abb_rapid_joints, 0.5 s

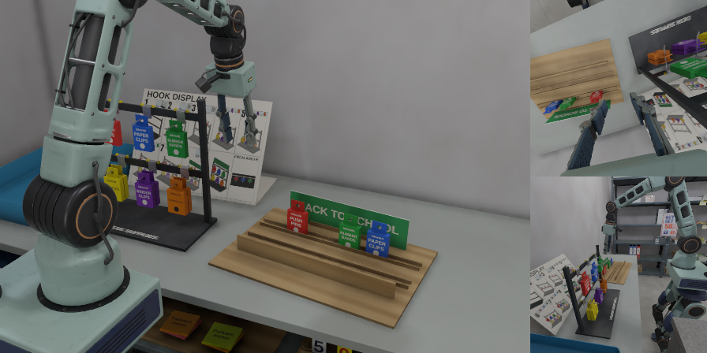R joints 6 19 7 97 -2 54 3, 561 -3 286, 18 1 -98, 3 100 1, 52. Torso joints 428. Base. Camera -540 -628 780, 81 41 -43, 45 -89 -1
MoveAbsJ [5.8,19.1,6.6,96.8,-2.2,53.6,3.4], vmax, fine, tool0;
g_MoveTo 51.6;
Set_torso [428.2];
Set_base [0.0,0.0,0.0];

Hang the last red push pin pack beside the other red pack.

MoveAbsJ [13.3,31.9,5.1,90.5,-1.7,47.4,-4.7], vmax, fine, tool0;
Set_base [-0.1,0.0,0.0];
